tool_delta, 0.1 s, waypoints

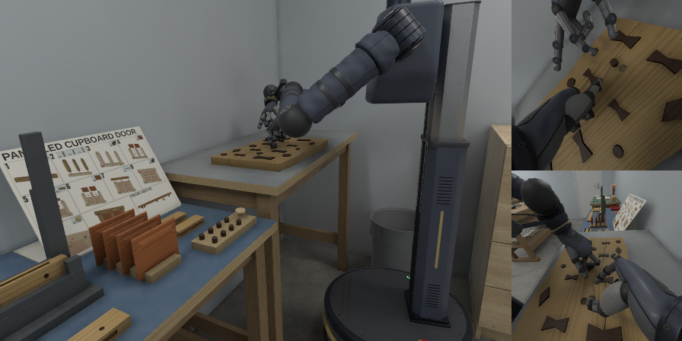R 93 197 1395, 45 77 -45, -69 -2 -72, 73, tips 15 24 125, 15 70 126, 4 154 102, -9 40 66, -21 39 60. L 99 260 1251, 16 98 -16, 71 -22 -67, 0, tips 65 -96 79, 20 -42 64, 4 -79 103, -10 -38 59, -24 -37 55. Base. Camera 1133, -1 27 96, 100 5 0

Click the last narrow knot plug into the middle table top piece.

R499501499500500500499t500500500i501500500m500500500l500500500 L497501521500500500500t500500500i500501500m500498504r500501501l500500500 B500500499
